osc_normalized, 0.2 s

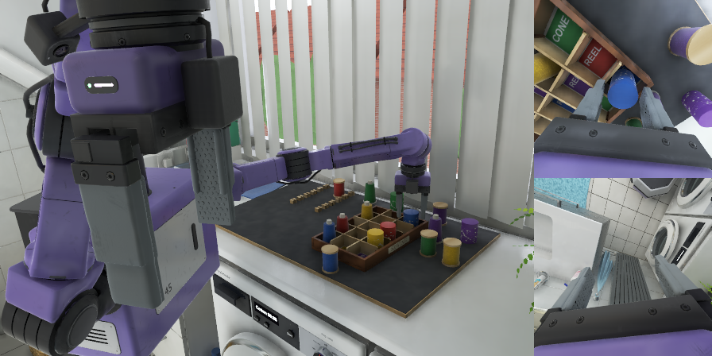R 403 -409 494, 0 0 -100, 0 100 0, 94. L 544 591 76, 0 0 -100, 100 -1 0, 56. Base. Camera 546 -631 622, -32 89 -33, 95 31 -7

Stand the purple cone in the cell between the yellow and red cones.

[0.000, 0.000, 0.000, 0.000, 0.000, 0.000, -1.00, 0.001, 0.002, 0.060, 0.000, 0.000, 0.000, -0.18, 0.000, 0.000, 0.000]
